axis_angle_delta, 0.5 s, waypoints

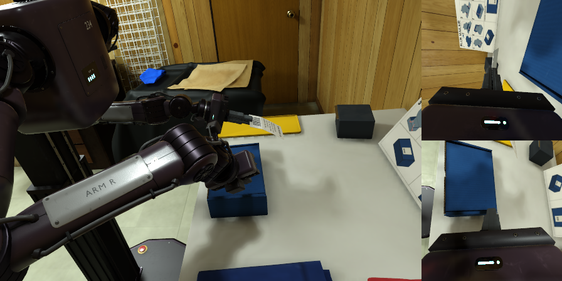R 471 -129 945, 31 57 -76, 93 -1 38, 0. L 490 104 975, 94 -1 -33, -33 0 -94, 0. Base. Camera 486 -655 1405, -13 83 -54, 99 6 -15

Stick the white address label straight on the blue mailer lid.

right position: 0.0 0.0 0.0; rotation: 0.25 -0.06 0.97 0.5
left position: -7.8 -10.4 -1.9; rotation: -0.04 -0.99 0.16 3.6; gripper: 0.0
base: 0.0 0.0 0.0
